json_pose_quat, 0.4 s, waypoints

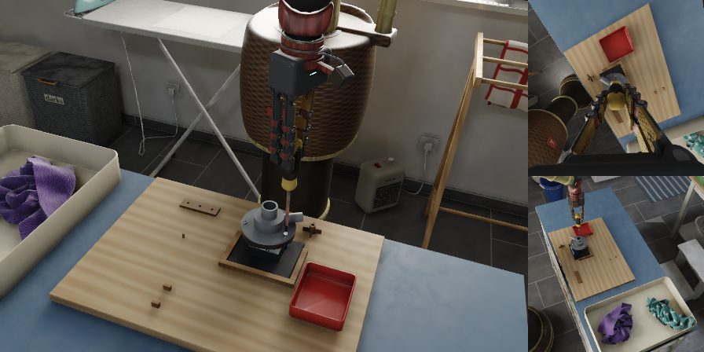R 620 206 294, 1 -1 -100, 95 -30 1, 31. Camera 1292 459 759, -74 -33 -59, -44 90 4
{"arm": {"position": [0.620, 0.206, 0.294], "rotation": [0.006, 0.808, 0.590, 0.001], "gripper": 0.031}}

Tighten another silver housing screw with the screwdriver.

{"arm": {"position": [0.623, 0.207, 0.294], "rotation": [0.005, 0.437, 0.899, 0.002], "gripper": 0.000}}
